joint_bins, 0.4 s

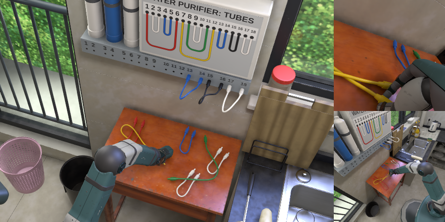R joints 10 36 109 -2 19, 640 -77 15, 6 19 -98, 90 -43 -2, 1, tips 15 35 124, 16 59 125, 7 43 72. Torso joints 513. Base. Camera -333 -455 1649, 59 22 -78, 40 -91 4

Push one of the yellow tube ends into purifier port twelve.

128 123 129 131 130 0 128 128 128 128 128 128 128 128 124 128 128 128 128
